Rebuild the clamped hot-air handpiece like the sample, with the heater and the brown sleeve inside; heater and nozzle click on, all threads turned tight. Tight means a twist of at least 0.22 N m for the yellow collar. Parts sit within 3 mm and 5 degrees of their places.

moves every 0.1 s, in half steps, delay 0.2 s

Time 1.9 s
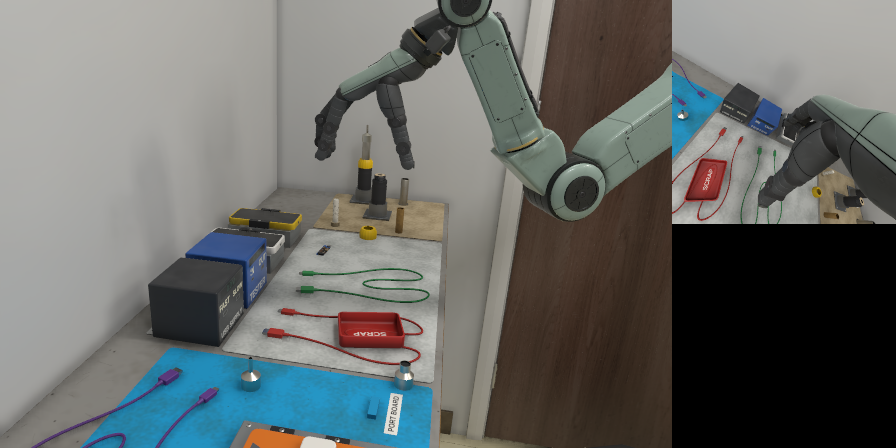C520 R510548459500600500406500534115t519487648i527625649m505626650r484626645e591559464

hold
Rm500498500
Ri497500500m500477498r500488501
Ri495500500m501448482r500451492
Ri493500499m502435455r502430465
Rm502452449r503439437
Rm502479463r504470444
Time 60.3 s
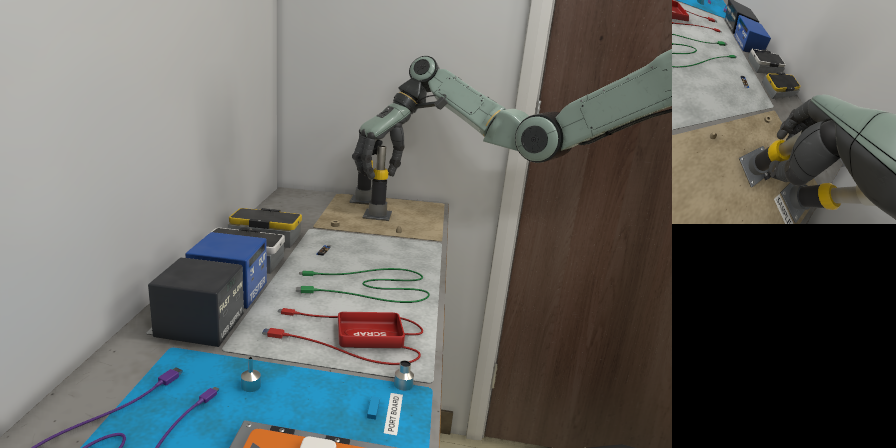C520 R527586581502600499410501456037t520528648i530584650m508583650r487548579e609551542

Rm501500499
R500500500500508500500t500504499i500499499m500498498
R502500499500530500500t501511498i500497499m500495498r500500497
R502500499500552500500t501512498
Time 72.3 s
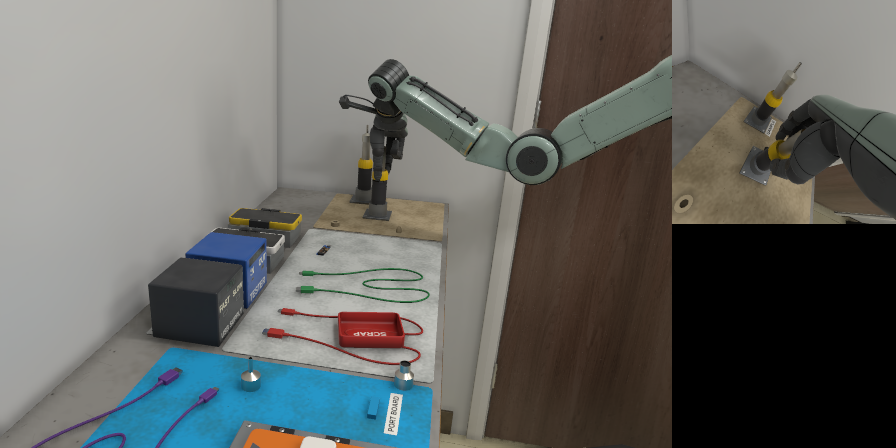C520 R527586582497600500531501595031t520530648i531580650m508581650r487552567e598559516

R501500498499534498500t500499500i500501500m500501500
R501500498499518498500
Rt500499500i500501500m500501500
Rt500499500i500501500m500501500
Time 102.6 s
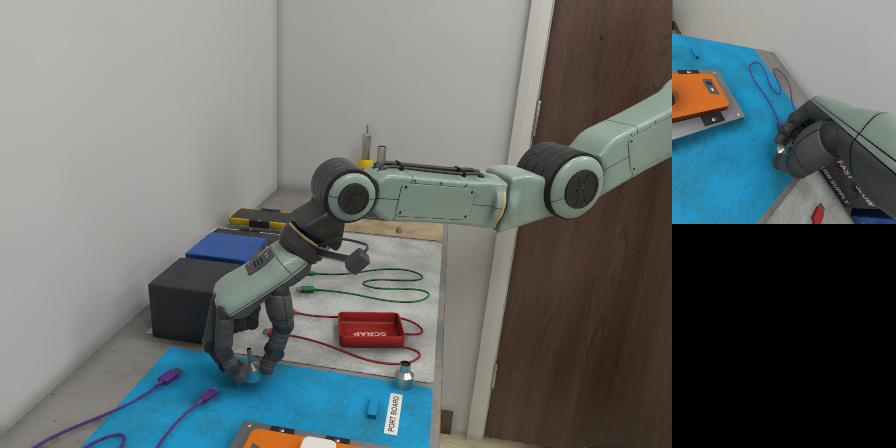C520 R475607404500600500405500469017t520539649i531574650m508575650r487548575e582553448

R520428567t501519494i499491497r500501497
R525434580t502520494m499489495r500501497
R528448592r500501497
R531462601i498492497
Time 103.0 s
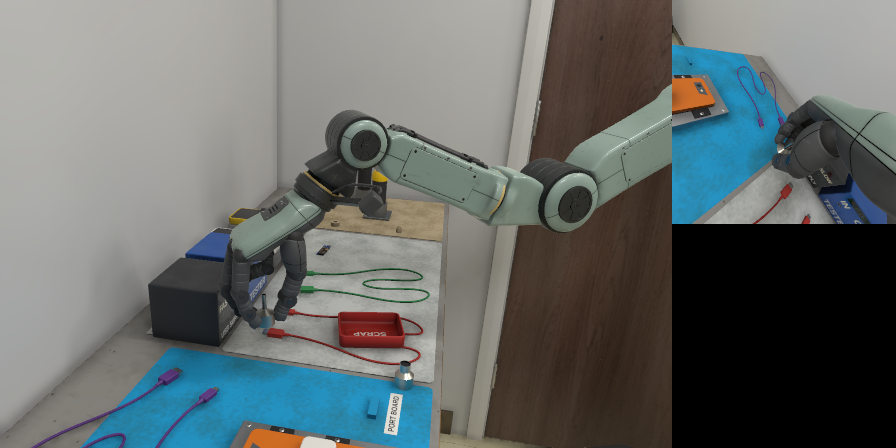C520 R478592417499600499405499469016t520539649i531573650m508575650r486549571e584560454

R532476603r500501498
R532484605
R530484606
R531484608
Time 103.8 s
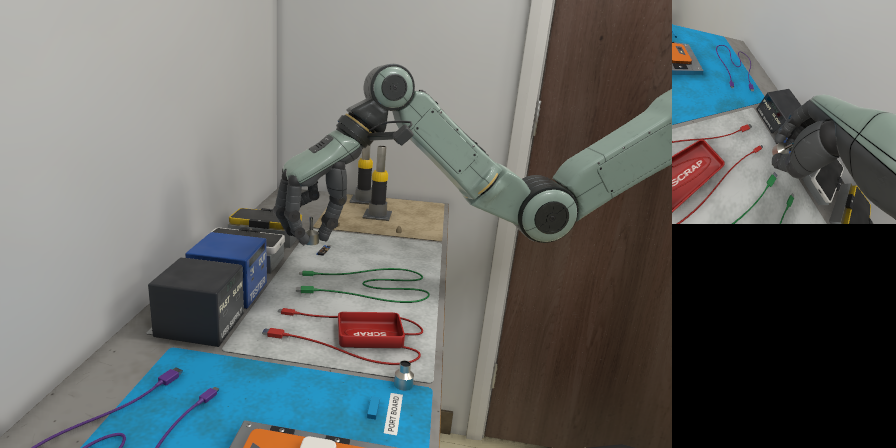C520 R492581462499600499405499469016t520539649i531574649m507574650r486551568e589573477

R531484608
R532484605
R532484605
R532484605502500499500
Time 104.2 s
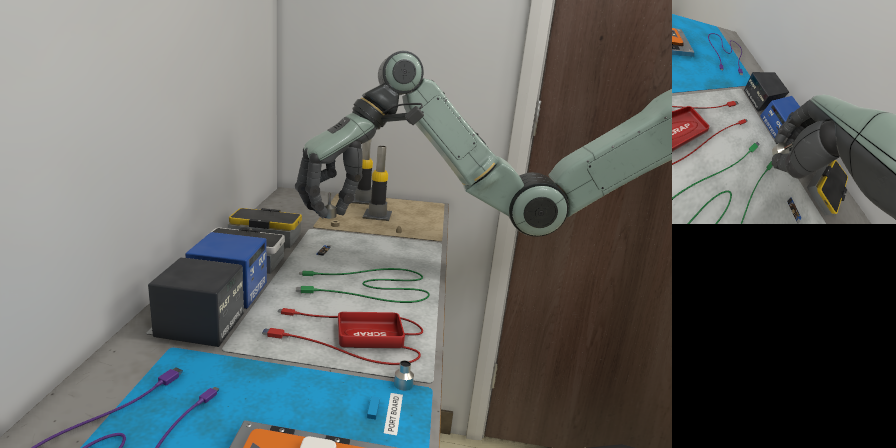C520 R499577485499600499405499469016t520539649i531574649m507574650r486551568e591575489

R532484603t501520493m500489495r500501500
R532482603
R532482603
R532484603
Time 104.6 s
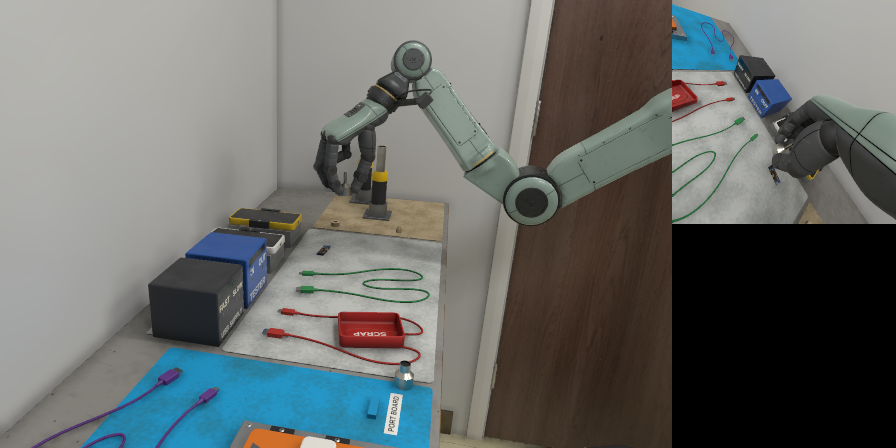C520 R506573508499600500405499469016t520539649i531574649m507574650r486551568e593575502

R532484605
R530482606
R532482603
R532482603
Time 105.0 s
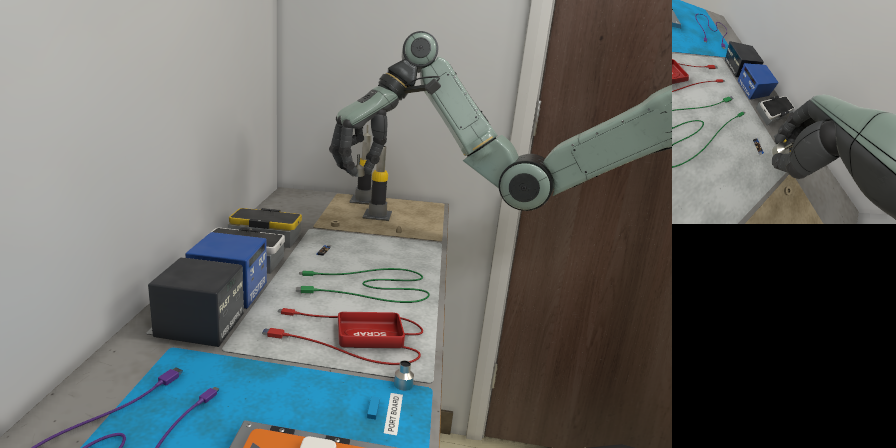C520 R513569534499600500405499469016t520539649i531574649m508574650r486552568e597571519

R532484603t500519494
R532484603
R532484603
R531484601
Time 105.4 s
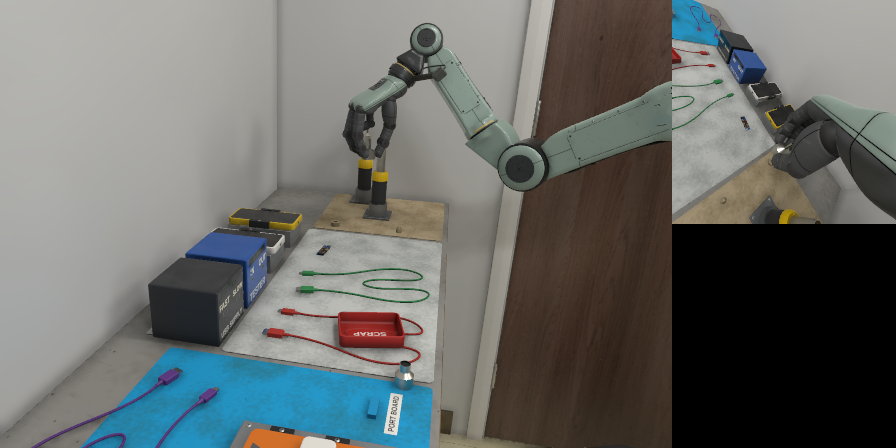C520 R519566554500600500405500469016t520539649i531574649m508574650r486552568e599566529

R530486598
R525496580
R518506557
R509506531502500499500
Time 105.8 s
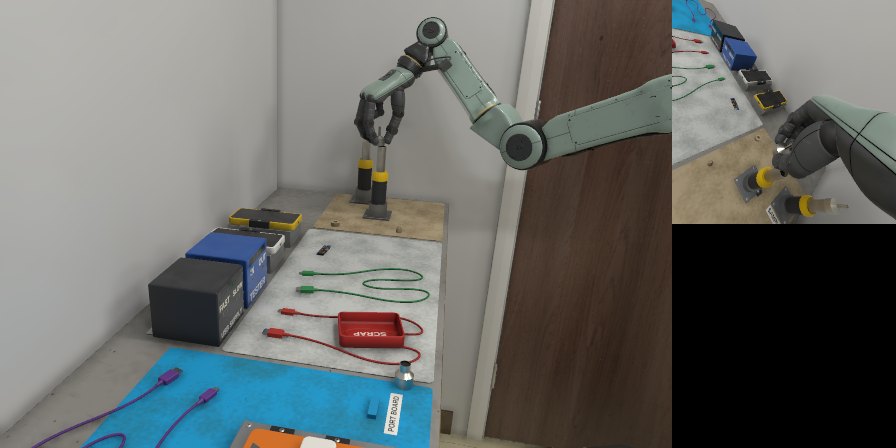C520 R526563576500600500405500469016t519539649i531573649m508574650r486552568e603558542

hold
hold
R499500498
hold
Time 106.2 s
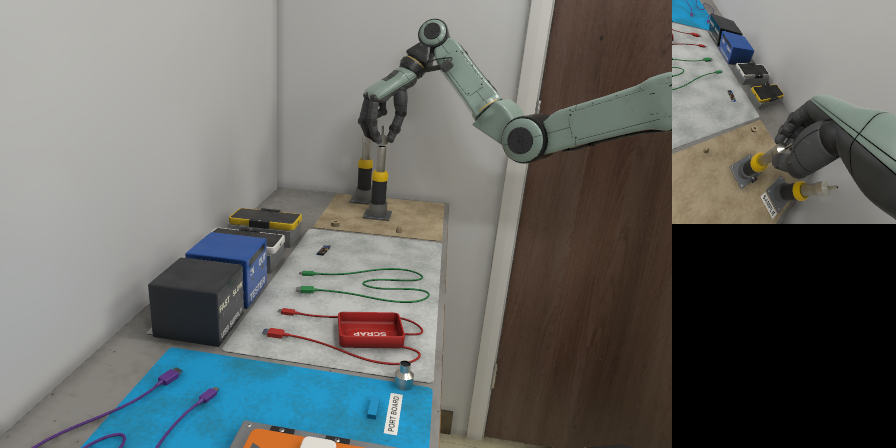C520 R528564582500600500405500469016t519539649i531573649m508574650r486552568e605556546

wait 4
R499500498
hold
hold
R500502500501500502500
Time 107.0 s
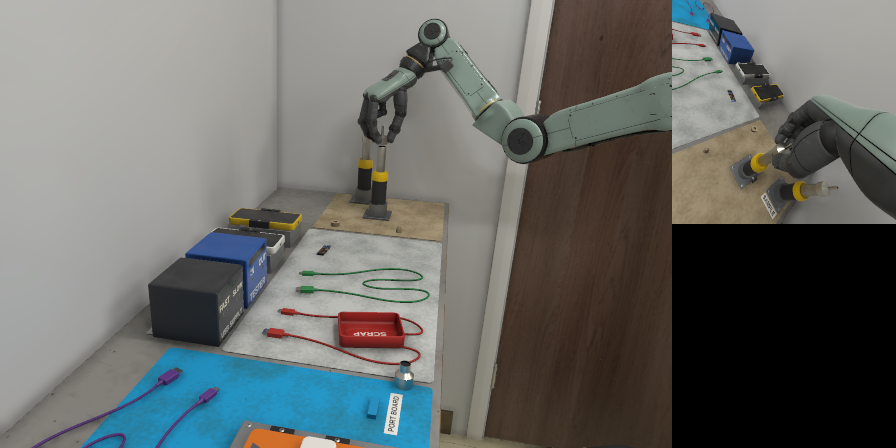C520 R527564581500600500405500469016t519539649i531573649m508574650r486552568e605556545

R502504499504500505500m500488495
R502506499
R499504498501500504500
R499504498501500502500
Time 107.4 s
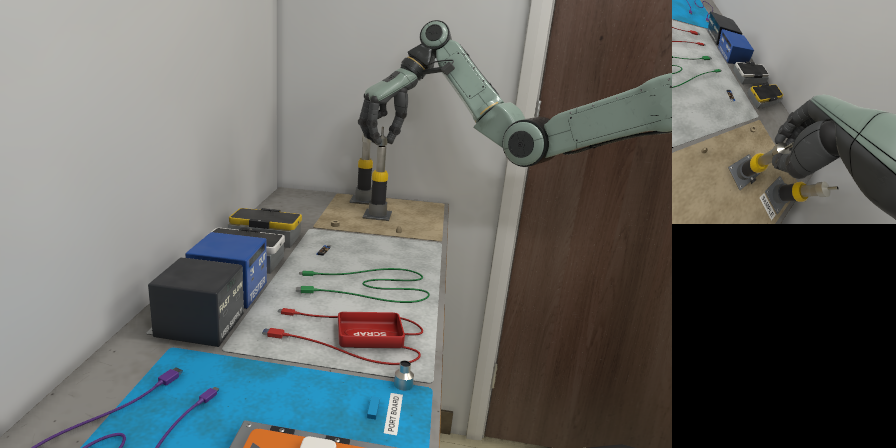C520 R528565581498600502405498469016t519539649i531573649m508574650r486552568e606558545

R500508500
R500510500
R500512500
hold
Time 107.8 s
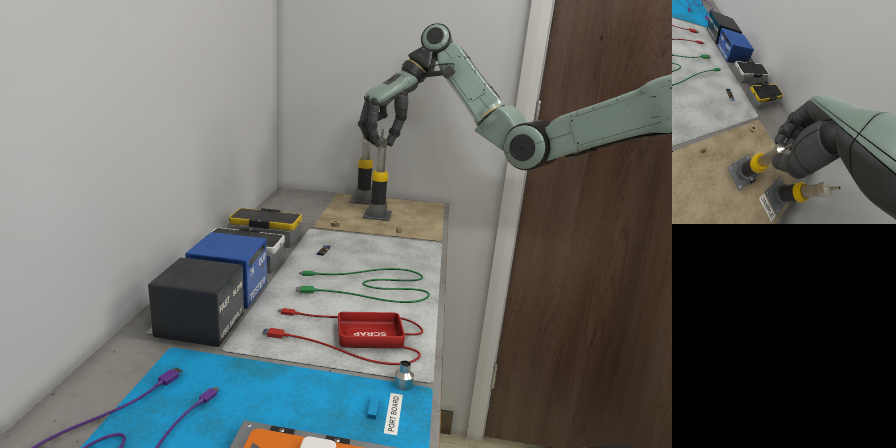C520 R527566581497600502405498469016t519539649i531573649m508574650r486552568e606559544

hold
hold
R499500498
R499494498
R498488499
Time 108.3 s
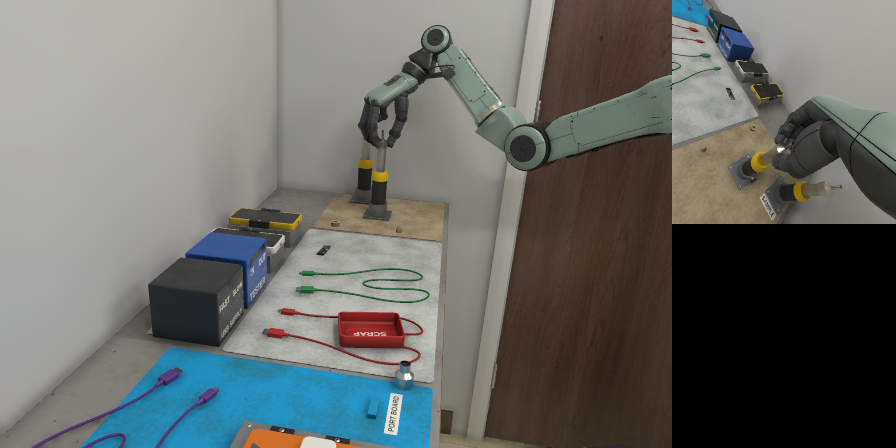C520 R528567581497600502405498469016t519539649i531573649m508574650r486552568e606559544

R499486498
R500490500
hold
hold
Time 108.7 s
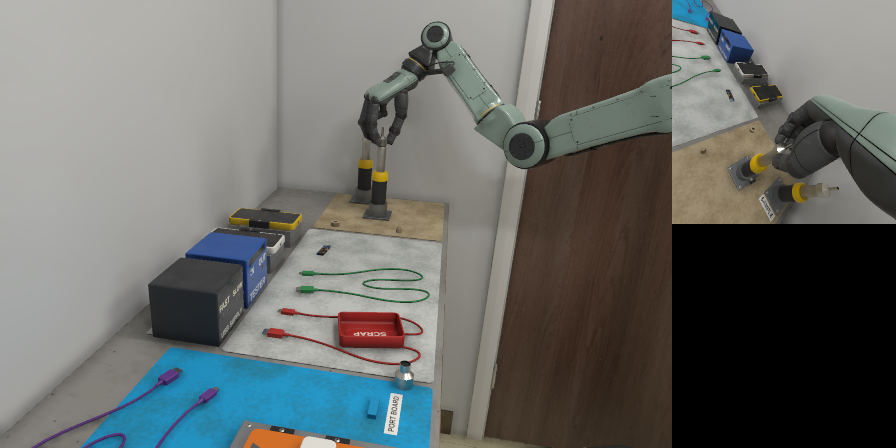C520 R527565581497600502405498469016t519539649i531573649m508574650r486552568e606558545

hold
hold
Rm500487494
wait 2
R502502499
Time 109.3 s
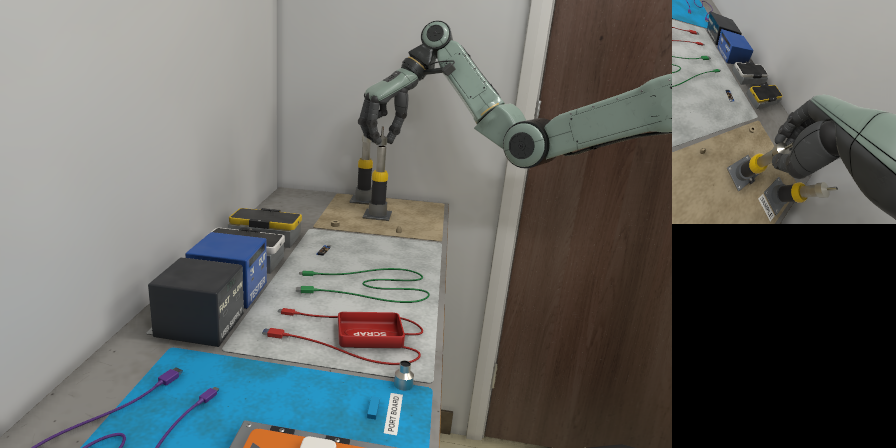C520 R527565581497600502405498469016t519539649i531573649m508574650r486552568e606558545

R502504499
hold
R501502502
R500506500
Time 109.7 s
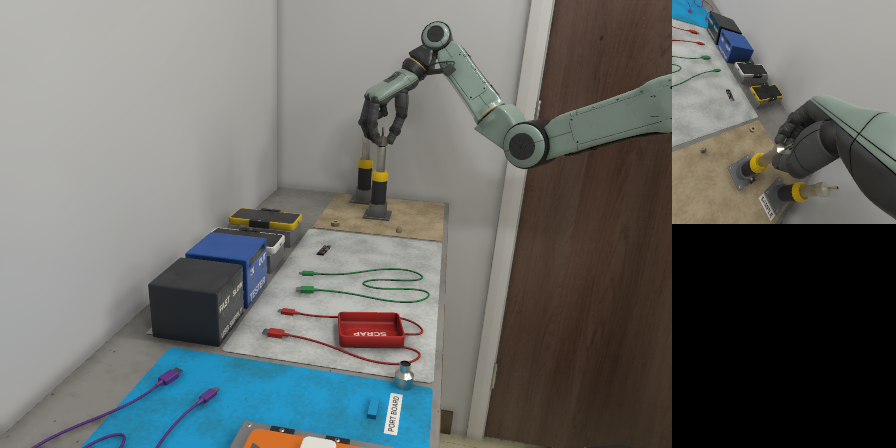C520 R528565581497600502405498469016t519538649i531573649m509574649r486552568e606558545

R500508500
R500510500
R500512500
hold
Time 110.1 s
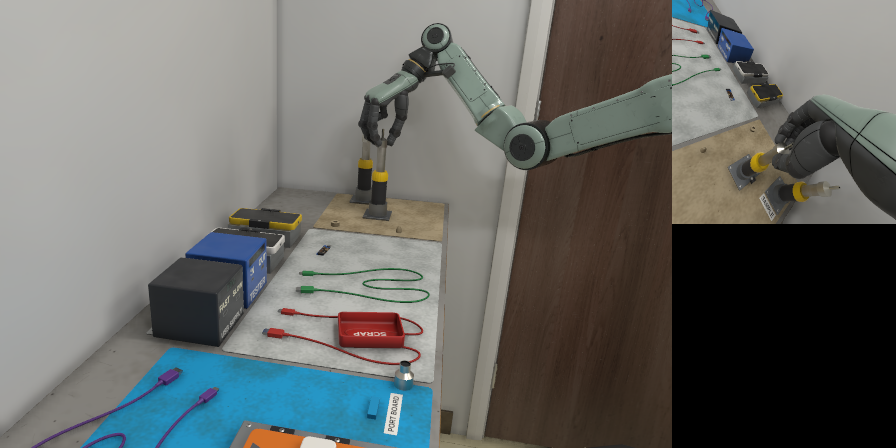C520 R527566581497600502405498469016t519538649i531573649m509574649r486552568e606559544

R500506500502500499500
hold
R500506500500500500500t502519494i499493498
hold
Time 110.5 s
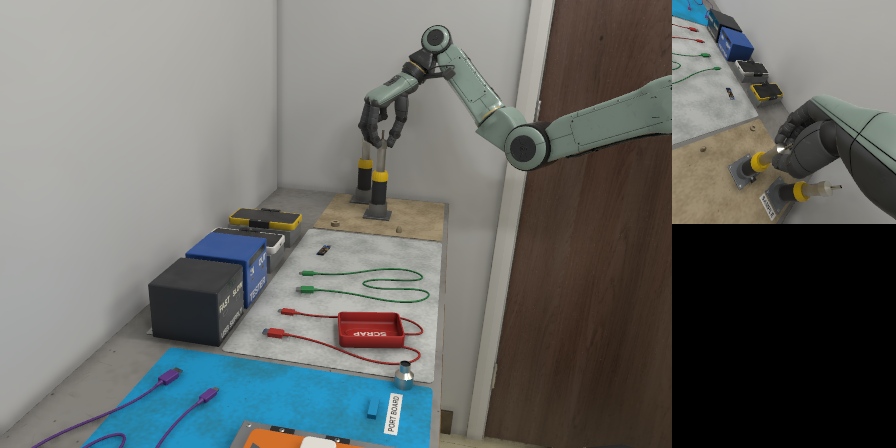C520 R528567581497600503405498469016t519538649i531573649m509574649r486552568e606560544

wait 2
R500504500
hold
R502502499
R501500498
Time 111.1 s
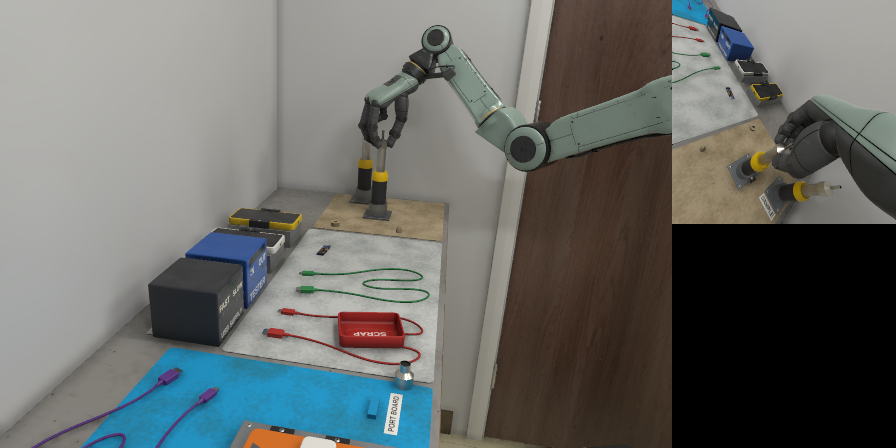C520 R528567581496600503405498469016t520538649i531573649m509574649r486552568e606560544

hold
R499504498
R501504498
R501504498
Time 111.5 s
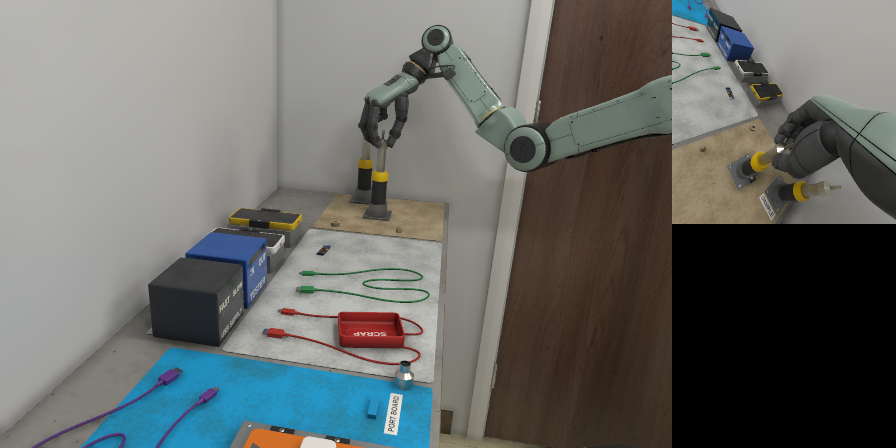C520 R528567581496600503405498469016t520538649i531573649m509574649r486552568e607560544

hold
R497502497
R500502500
hold
R502504499
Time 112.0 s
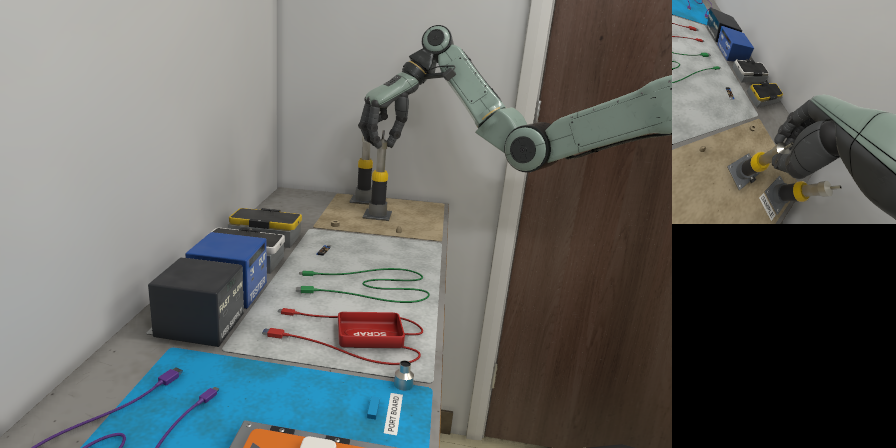C520 R527567581496600503405498470016t520538649i531573649m509574649r486552568e606560544

R502506499
R500506500
hold
R499502502
R499502504
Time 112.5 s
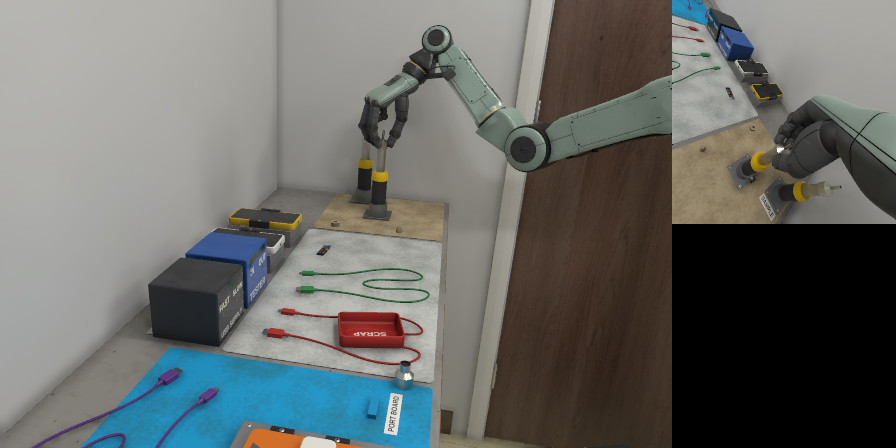C520 R528567581496600503405497469016t520538649i531573649m509574649r486552568e607560544

hold
R501500504
hold
R502500501
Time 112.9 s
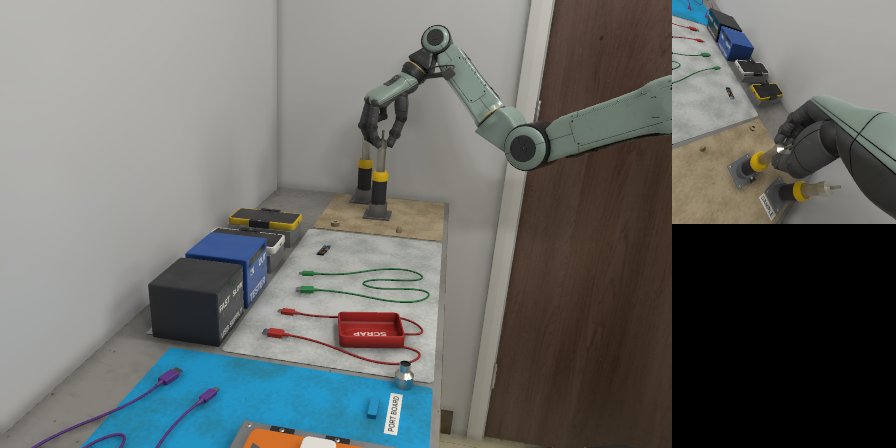C520 R527567582497600503405498469016t520538649i531573649m509574649r486552568e606559544

R504498501
R505500503
R502504501
R498506501
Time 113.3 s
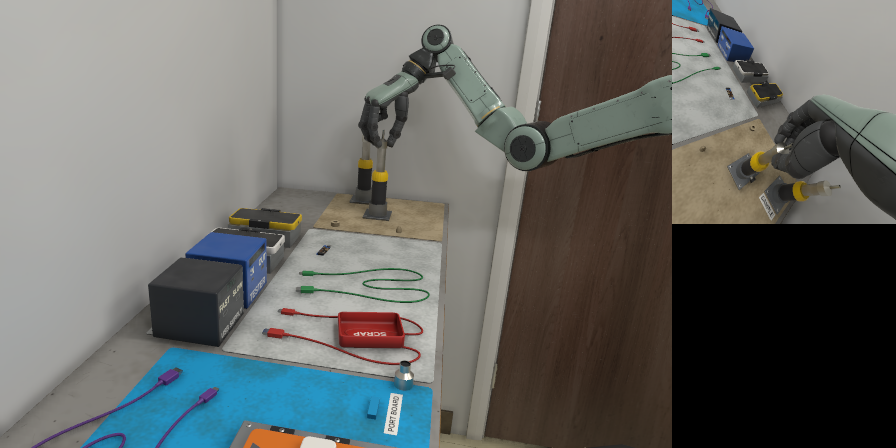C520 R528567582496600503405497469016t520538649i531573649m509574649r486552568e607559544

hold
R500506500
R500506500t502520494m498487494
hold
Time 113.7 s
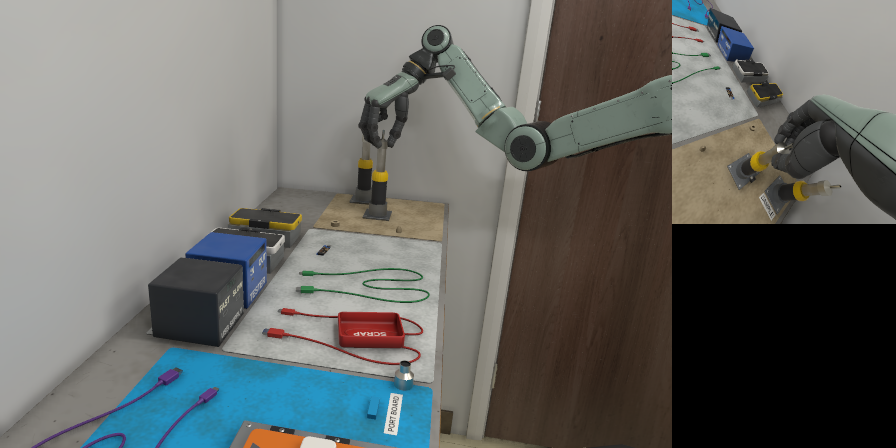C520 R528567582496600503405497469016t520538649i531573649m509574649r486552568e607559544

R502504499
R502502499
R500504500
hold
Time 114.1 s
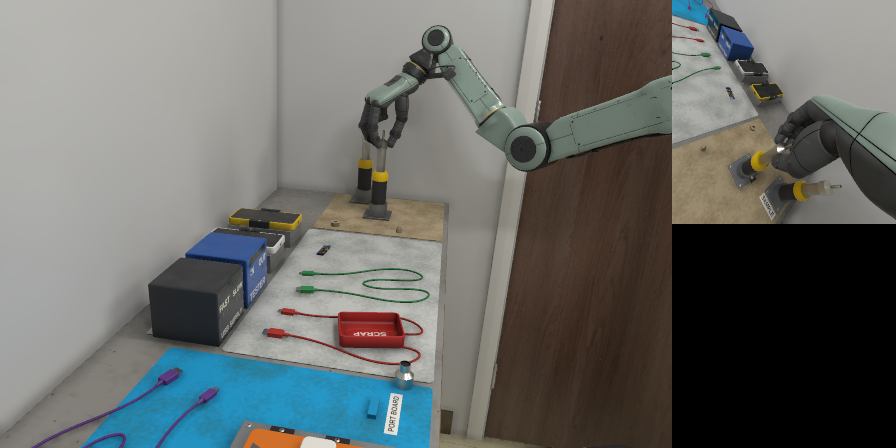C520 R528567582496600503405497469016t520538649i531573649m507573649r486552568e607560544

R500506500
hold
hold
R499504496
R499504498
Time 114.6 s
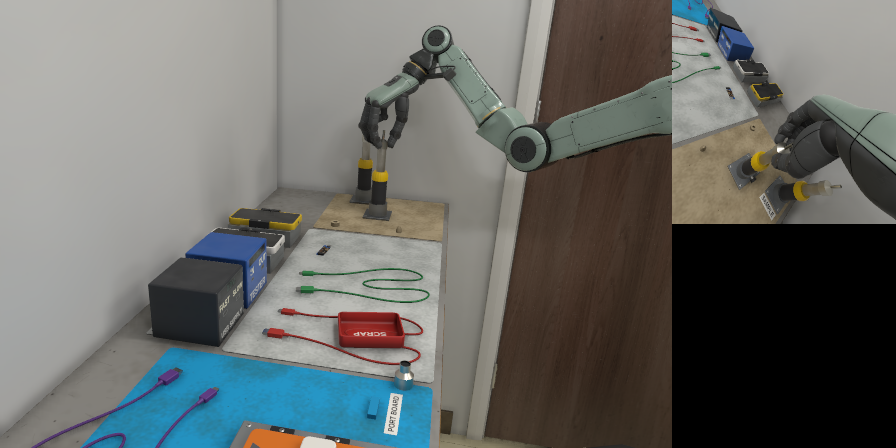C520 R528567582496600503405497469016t521538649i531573649m507573648r486552568e607560544

hold
Rt500519494i498493498
R500506500
hold
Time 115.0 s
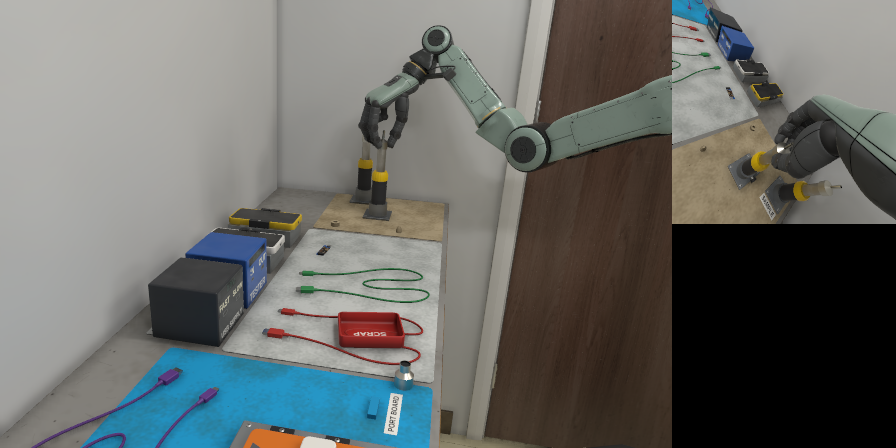C520 R528567581496600503405498469016t521538649i531573649m507573648r486552568e607560544

R499506498
R497504497
R498504499
hold
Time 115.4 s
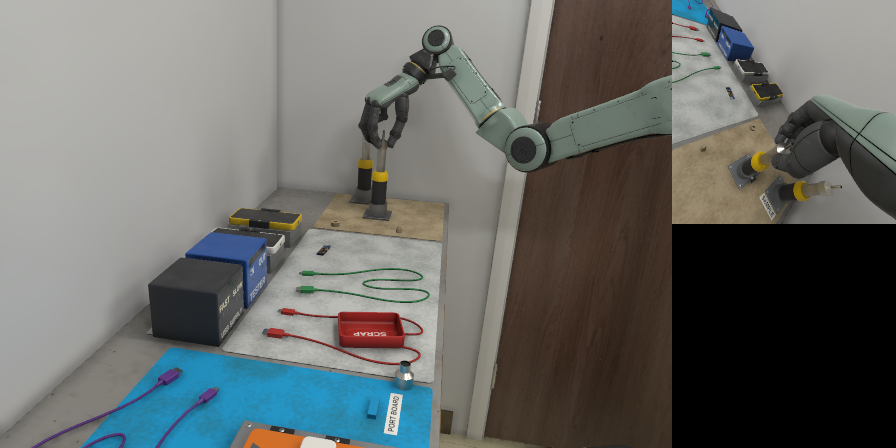C520 R528567581496600503405498470016t520538649i530573649m507573648r486552568e607560544

hold
R498506499
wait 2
R495502497
R496504499
hold
R498506501t499520494
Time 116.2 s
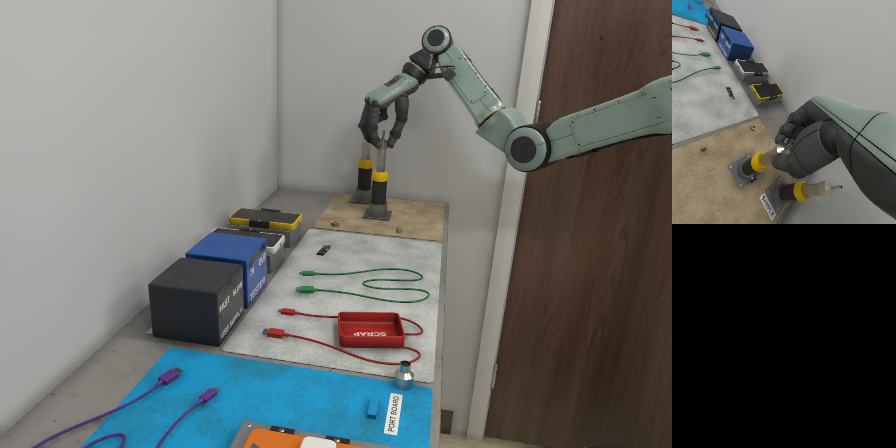C520 R528567581497600503405498470016t520538649i530573649m507573648r486552568e606560544

hold
hold
R494504500
R496502501
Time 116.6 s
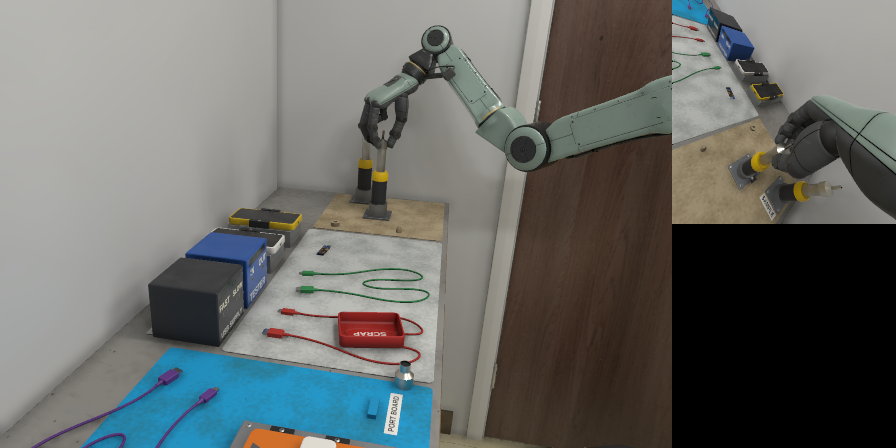C520 R528567581497600503405498469016t520538649i530573649m507573648r486552568e606560544

R498504501
hold
R498506501
hold
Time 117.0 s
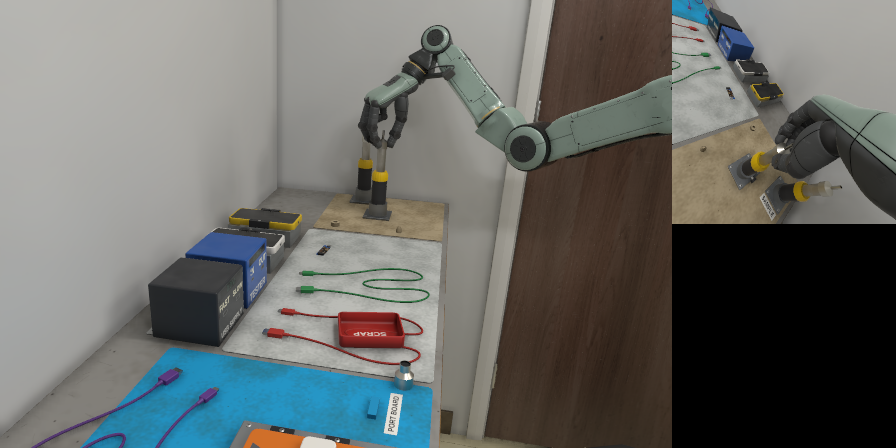C520 R528567581497600503405498469016t520538649i530573649m507573648r486552568e606560544

hold
R495504504
hold
R495502504
R495500506
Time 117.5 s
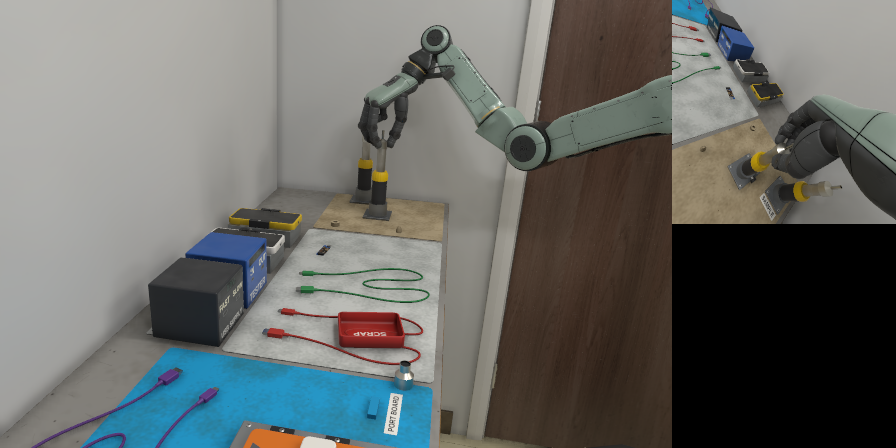C520 R527567582497600503405498469016t520538649i530573649m507572648r486552568e606559544

R499500502
R500504500
hold
R498506501
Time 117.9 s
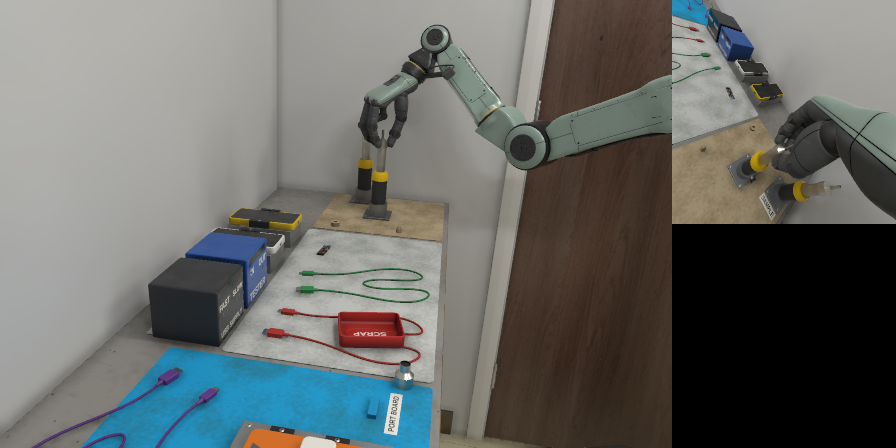C520 R528567582497600503405498469016t520538649i530573649m507573649r486552568e606559544

R499508502
R499504504t498520493i499494498m501489495
R497502505
R499504502
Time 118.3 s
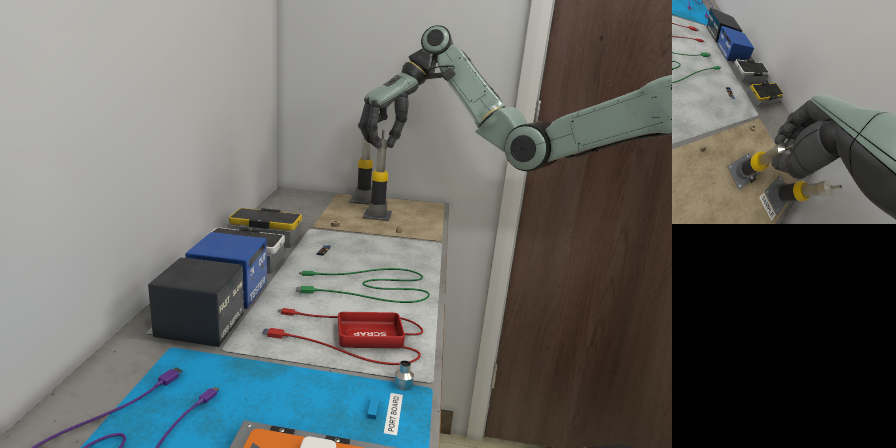C520 R528567582497600503405498469016t519538649i530573649m507573649r486552568e606560544

hold
R501506502
hold
R500508500
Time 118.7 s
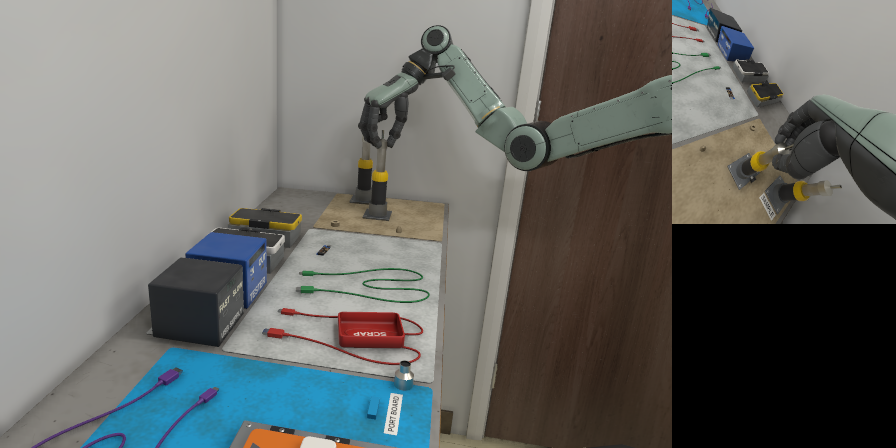C520 R528567582497600503405498469016t519538648i530573649m509574649r486552568e607560544

R501508502
R501504504t500519494
hold
R501504502
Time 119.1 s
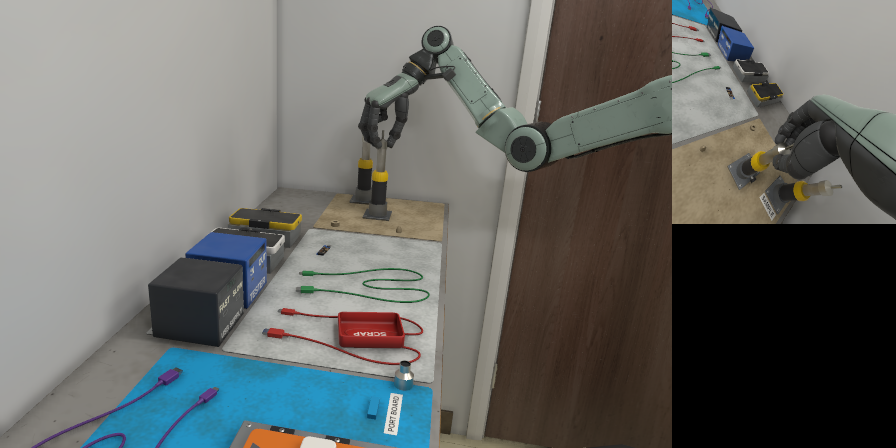C520 R528567582496600503405497469016t518538648i530573649m509574649r486552568e607560544

R500504500
R500506500
Rt501519494
R501506502
R502504501
hold
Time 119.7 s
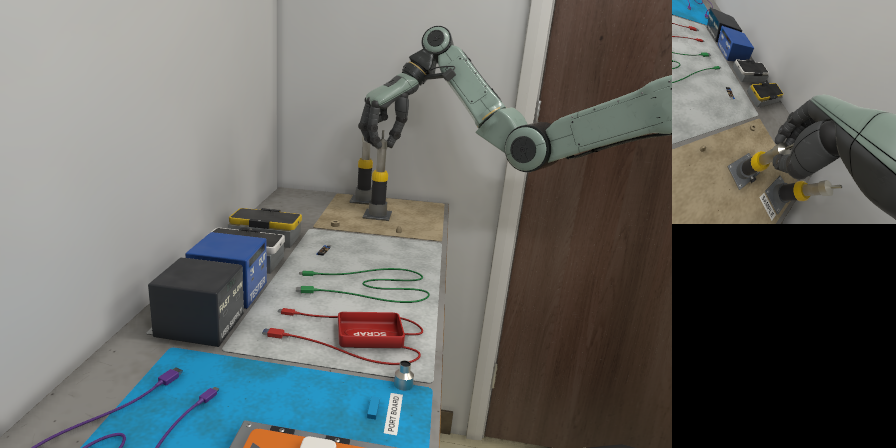C520 R528567582496600503405497469016t518538648i530573649m509574649r486552568e607560544

R500504500
hold
R500506500
Rt502519494m499487494
R502504501
